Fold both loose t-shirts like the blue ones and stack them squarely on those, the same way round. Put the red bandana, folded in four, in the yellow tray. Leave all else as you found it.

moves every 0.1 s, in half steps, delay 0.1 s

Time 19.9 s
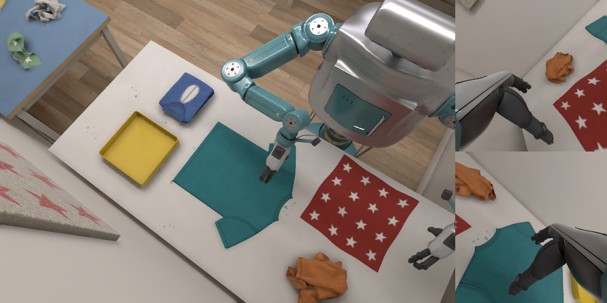C570 R534758325500600500439500421096t515488623i521606624m504606625e501722399 L639740257500600500562500579096t515512623i521394624m504394625e715726299

hold
E491498
E467494
E434487
E401481
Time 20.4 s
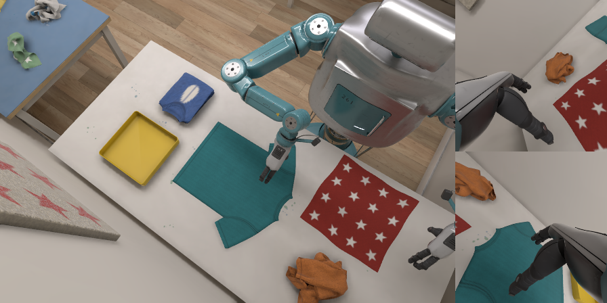C570 R534758325500600500439500421096t515488623i521606624m504606625e501722399 L639740257500600500562500579096t515512623i521394624m504394625e715726299

E379477
E372475
E380477
E403481
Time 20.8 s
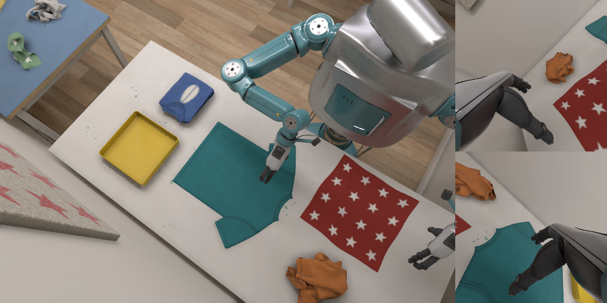C570 R534758325500600500439500421096t515488623i521606624m504606625e501722399 L639740257500600500562500579096t515512623i521394624m504394625e715726299

E438488
hold
hold
hold
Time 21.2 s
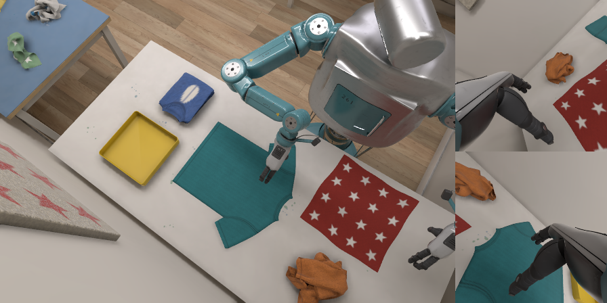C570 R534758325500600500439500421096t515488623i521606624m504606625e501722399 L639740257500600500562500579096t515512623i521394624m504394625e715726299

hold
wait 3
E512501
E536504
E569508
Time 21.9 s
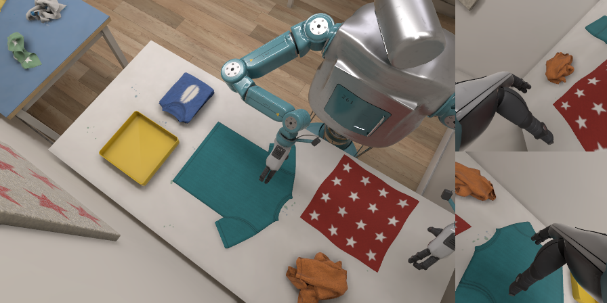C570 R534758325500600500439500421096t515488623i521606624m504606625e501722399 L639740257500600500562500579096t515512623i521394624m504394625e715726299

E600511
E625514
E640515
E643515
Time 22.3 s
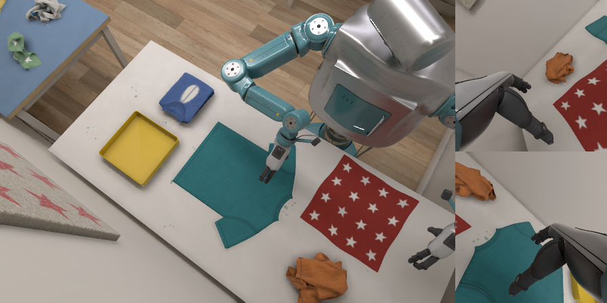C570 R534758325500600500439500421096t515488623i521606624m504606625e501722399 L639740257500600500562500579096t515512623i521394624m504394625e715726299

E633514
E612512
E581509
hold
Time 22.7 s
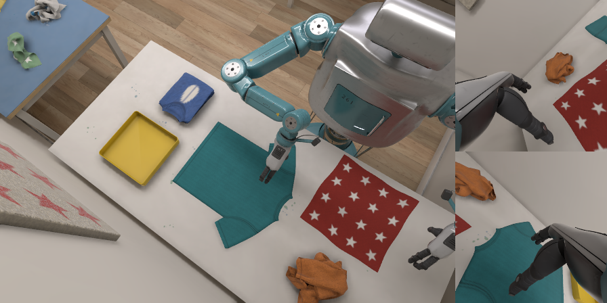C570 R534758325500600500439500421096t515488623i521606624m504606625e501722399 L639740257500600500562500579096t515512623i521394624m504394625e715726299

hold
hold
hold
hold
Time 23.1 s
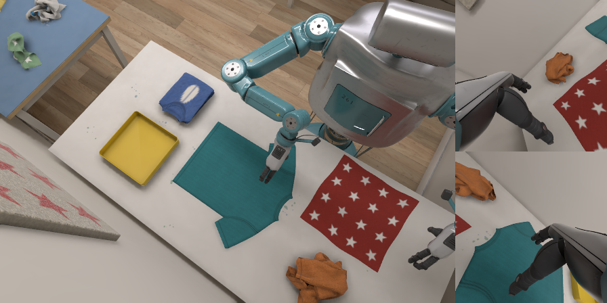C570 R534758325500600500439500421096t515488623i521606624m504606625e501722399 L639740257500600500562500579096t515512623i521394624m504394625e715726299

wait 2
R503502497500496500500m500499500 L499504498500504500500
R508504492500492500500m500499500 L497508497500508500500
R512508486500486500500t500505501i500497501m500498500 L494514496500514500500t500495501i500503501m500502500
R514512483500482500500t500502501i500498501m500498500 L493518494500518500500t500498501i500502501
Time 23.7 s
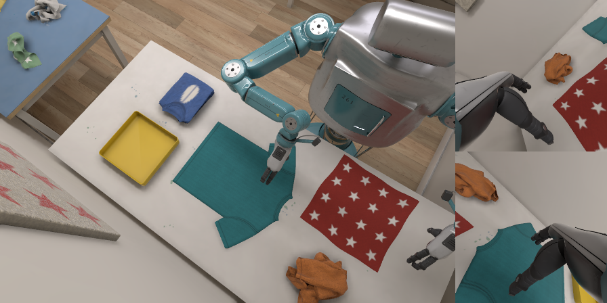C570 R536759323500600500443500418096t515489623i521605624m504605625e502722399 L639742257500600500566500575096t515511623i521395624m504394625e714726299

R517514480500478500500t500507502i500495502m500496500 L492522492500522500500t500493502i500506502m500504500
R522514475500474500500t500502500i500497500m500497500 L492526492500526500500t500499500i500502500
R525516472500470500500t500504501i500499500m500499500 L490528491500530500500
R527518471500468500500t500511501i500496501m500497500 L489532489500532500500t500500499m500502500
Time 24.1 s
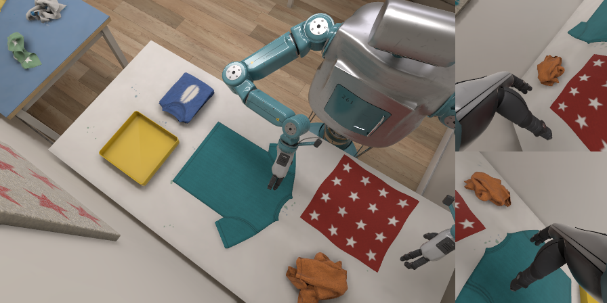C570 R540762318500600501460500409092t515494625i521600625m504602625e503724397 L637747255501600500579499561092t515507624i521401626m504398625e714728300

R526520469499466498500t500501500i500498500m500499500 L488532488498532501500t500497501
R526520469497466499500t500508501i500493501m500496500 L486532488500534500500t500490502i500501500m500504500
R526520469498466501500t500497499i500501499m500498500 L487532490500534500500t500498500i500498499m500503500
R528518469500468500500t500501499i500498499m500495500 L489532489500532500500t500499499m500504500
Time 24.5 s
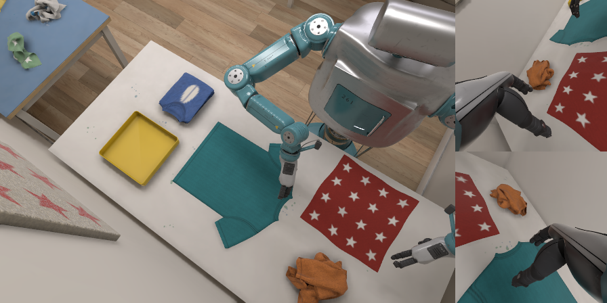C570 R546766312500600500484500401081t515501626i521596626m504599625e505725394 L634754253501600500592499540082t515501626i521406627m504401625e712730299

R528518469500468500500t500498499i500501499m500499500e508496479 L489534489501532502500i500495498m500502500
R528520469499466498500t500510501i500493501m500495500 L488532488501534502500t500499499m500503500
R526520469499466498500t500502500i500496500m500496500 L486532488498534501500t500499500
R527520471500466500500t500505500i500495500m500498500 L487532490497534499500t500497500i500498498m500503500
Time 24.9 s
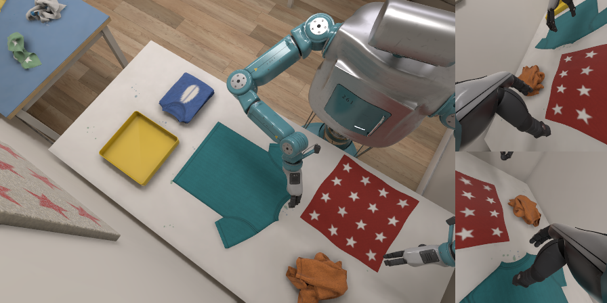C570 R552770305500600501508501400073t515505625i521592626m504594625e507725389 L632761250500600500599500516082t516502624i521405627m504404625e707732296

R526518469498468501500t500514499i500490500m500495500 L489534489500534500500t500490501i500497499m500503500
R528518469497468499500t500500499i500498500m500495500 L491534489500532500500t500497500i500494498
R528520469499466498500t500499499i500499500m500495500 L489534489500532500500i500500499m500502500
R526520469500466500500t500503500i500497500 L487532490500534500500t499501499i500506499m500503500
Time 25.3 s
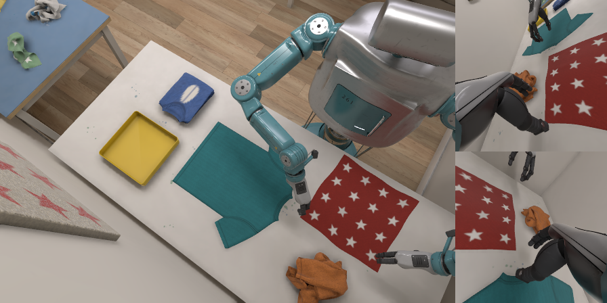C570 R558775299500600500532500405065t515508624i521587626m504589625e511725383 L629768248500600500600500492078t515497624i521401626m504407625e700735293

R526518469500466500500t500513500i500491500m500496500 L486532488500534500500t500497500i500503500m500501500
R528518469500466500500t500502500i500497500m500495500 L488532488500532500500t500486500i500505501m500505500
R528518469498468501500t500499500m500498500 L489532489499532498500t500498500i500503500m500503500
R529518470498468501500i500500499m500498500 L489532489499532498500t499500500m500504500
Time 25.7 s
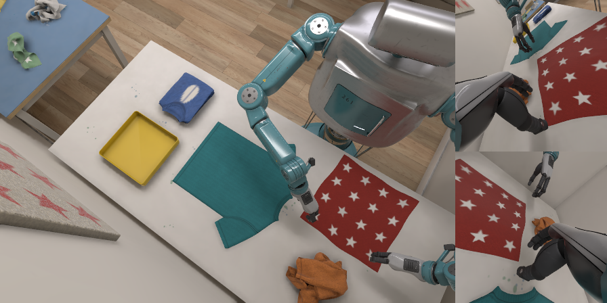C570 R564778292500600500555500416055t515513625i521582626m504585625e517725375 L627775246500600500595500468064t515489624i521408626m504411625e691737289

R525518472500468500500t500501500 L487530490500532500500t500504500
R521518473500472500500t500508499i500494499m500497499 L490526491500528500500t500501500i501503500m500502500
R519516479500476500500t500501500i500499500m500496500 L492524492498524501500i501504500
R516512482500480500500t500505499i500496500m500497500 L493520494498520501500t500499500i500504500m500501500
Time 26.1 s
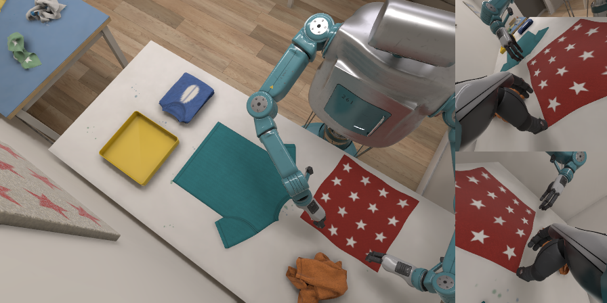C570 R568782286500600500571500429048t515517624i521578625m504582625e525727368 L624781244500600500586500448065t515493624i521411626m504414625e682737286

R513508486498484501500t500497500i500501500m500497500 L494514496500516500500t500498500i499500500
R509506490498488501500 L495510498499510498500t500491500i500504500m500503500
Rm500499500 L497504497499506498500t500498500i500501500m500501500
R502500499 L500502500500502500500t500502500i500502500
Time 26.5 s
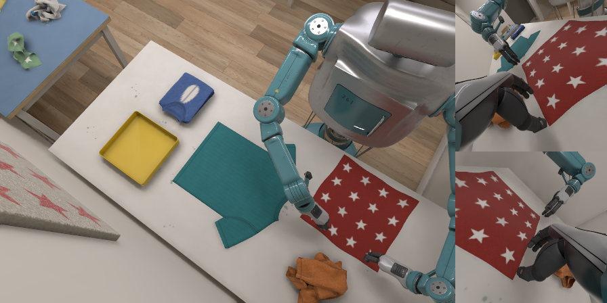C570 R570784284500600500577500436049t515515624i521579625m504579625e529727365 L624784243500600500581500441057t515487624i521415626m504415625e678737285

hold
hold
R500512500t500501500i500499500m500499500 L500510500t500498500i500502500m500502500
R498522501t500505500i500497500 L499522503t500495500
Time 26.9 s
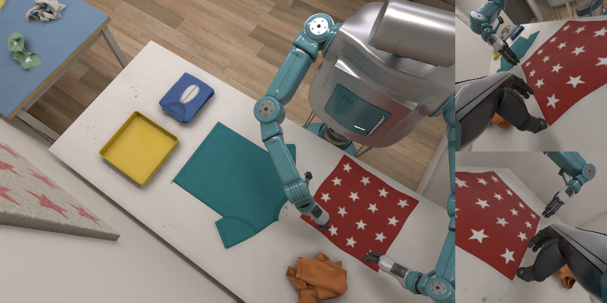C570 R571784284500600500577500436050t515515624i521579625m504579625e529728365 L624784243500600500581500441061t515491624i521415626m504415625e678737285

R499526503t500502500i500498500m500498500 L499528503t501484499i500509500m500505500
R499526503t500506500i500497500 L499528503t500497500i500504500
R501528502t501516497i500490499m500494499e506506499 L499526503t500498500i500505500m500505500
R500526500t500502500i500497500m500497500 L499526503t500494499i500505499
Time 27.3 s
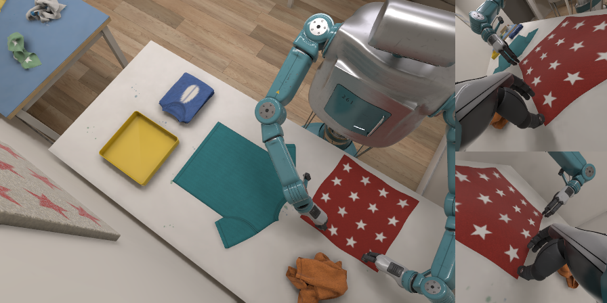C570 R570790285500600500577500436038t516522624i521574625m504576625e531730366 L623790244500600500581500441047t515483624i521421626m504420625e677739286

R498522501t500505499i500497500m500497500 L499524503t501482497i500512498m500506499
R499522503t499493502i500502501m500499501 L499520503t500498500i500503500m500504500
R500518500t500496501 L499516503t500498500i500503500m500503500
R500514500 L501514502t499508502i500497501m500502501
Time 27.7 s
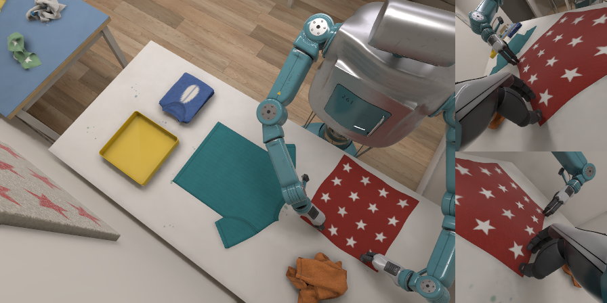C570 R570795285500600500577500436037t515522624i521573625m504574625e532732366 L623794244500600500581500441033t515475624i521428625m504425625e676740287

R500508500 L500510500m500501500
R498506501 L500506500
Lt500501500
L500502500
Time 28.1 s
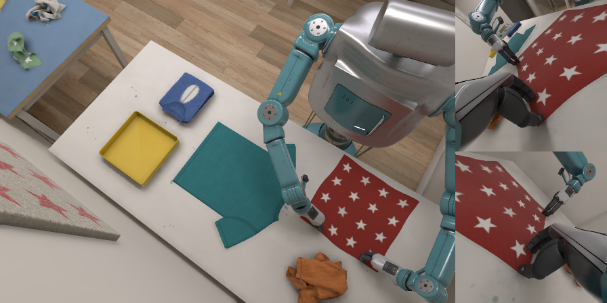C570 R570796285500600500577500436038t515521624i521573625m504573625e533732366 L623796244500600500581500441037t515479624i521427625m504427625e676740287

hold
Lt500501500
hold
R500502500t500499500 L500502500
R500504500t500502500i500498500m500498500 L500504500t500499500i500502500m500502500
R502504499t500508499i500495499m500497499 L498504501t501492499i500505500
R504504498t501518496i500489498m500494498 L496504502t502482496i500511498m500505499
R503504497t502528491i499483495m500490497 L497504503t503471491i500518495m500509497
R505502496t503530489i499481494m500489497 L497504503t503470488i499521493m500512496
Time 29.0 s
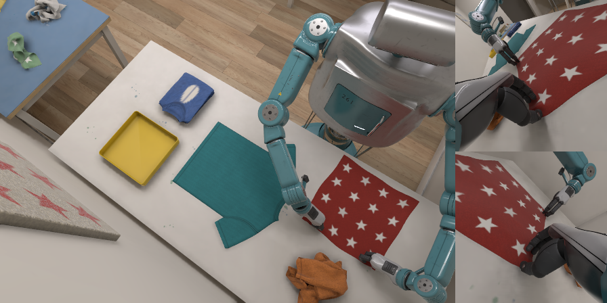C570 R571796285500600500577500436013t516537621i521563623m504568624e533733365 L622796245500600500581500441013t517463621i521437624m505432624e675741287

Ri499485495m500490498 Lt502479491m500510497
R504500498i500488496m500493498 L496500502t501486494i500512496m500507499
R503500497t502513494i500487496m500495499 L494500502t502486494i500513496m500505500
R505500496t502514494i500486496m500496500 L495500504t502485493i500515495
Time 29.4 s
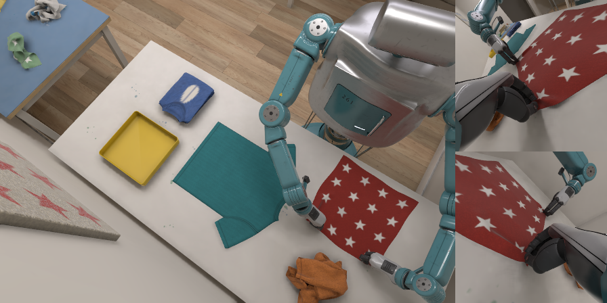C570 R571796284500600500577500436000t517546618i521558623m504557621e534733365 L622797245500600500581500441000t517454619i521441623m504441622e675741287

R505500496m500496500 L497500503t502485493m500505499
R503500497t502515493i499484494m500495499 L496500502t502483493i499516494m500505499
R503500497m500495499 L494500502t502483492i499517494m500505499
R503500497t502517492i499483493m500495499 Lt502482491i499518493m500506498
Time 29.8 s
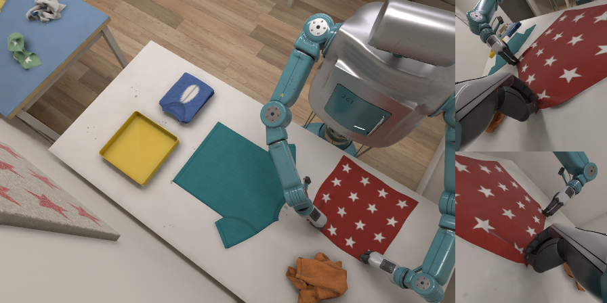C570 R572796283500600500577500436000t517546619i521557624m504555622e535732364 L621796246500600500581500441000t517454620i522442624m504444623e675741287

R506500498t502519491i499482492m500495498 L497502503t502480490i498520492m500507498
R506502498t502520490i498481492m501494498 L497502503t502479490
R505502496t502520490 L495502504t502479489i498520491
Ri499480492 Lt504478489i502521491m501506497
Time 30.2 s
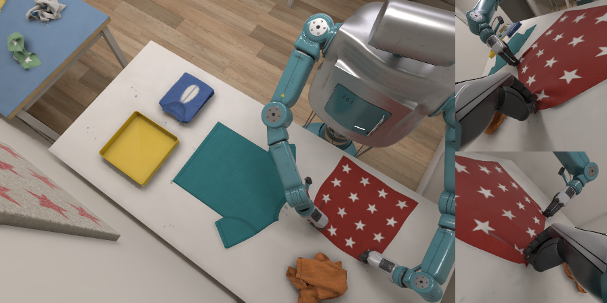C570 R573796283500600500577500436000t515548619i517558624m504554623e536732364 L620796246500600500581500441000t514454620i517442624m504445623e675742288

Ri503479491m501494498 Lm501507497
R500502500t503519490i503477490m501493497 L498502501
Rt503519490
Lt506477488
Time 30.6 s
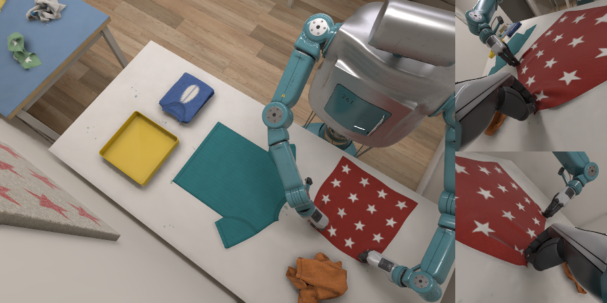C570 R573796282500600499577500436000t518549619i521559626m505553623e536732363 L620796247500600500581500441000t513454621i516442625m504445623e675742288

Rt501520489i499476489 Li503522490
hold
hold
Rm500493497 Lm500508496
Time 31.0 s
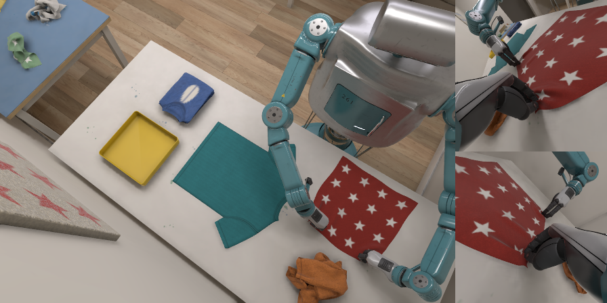C570 R573796282500600499577500436000t518549620i521559626m505552623e536732363 L620796247500600500581500441000t518454621i524443625m505446623e675742288

Rt501520489 Lt501476488
hold
Li496521490
Ri498475489
R501500502 L500500500i497523490
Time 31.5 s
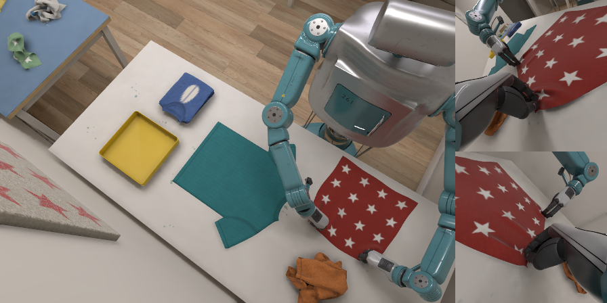C570 R573796283500600499577500436000t519549620i522559626m505551623e536732363 L620796247500600500581500441000t515453621i519442625m504447623e675742288

R502492504499500503500t501521489 L503492501498500501500
R504480505497500503500t500522488m500495497 L505480507494500502500m501507497
R508466509493500505500i496475488 L508466509493500505500t504476487i499524489
R511462515492500506500m500496498 L512462512492500508500
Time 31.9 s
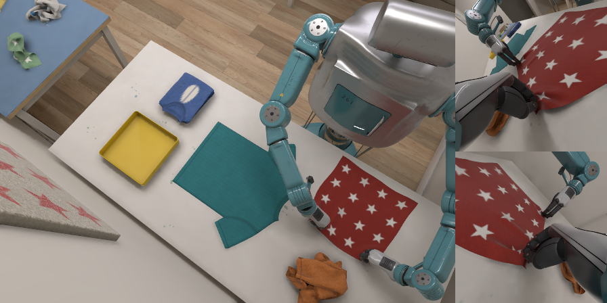C570 R574792284497600497577500436000t520549621i523559626m504548622e533731365 L621792248498600497581500441000t516453621i521442626m504447623e680742289

R512462517492500506500i496474488 L513462514492500508500m501508496
R513462516492500506500t501522488e469478509 L512464517492500508500
R514464518492500506500 L514464518492500508500
R515466520491500508500 L518466521491500508500
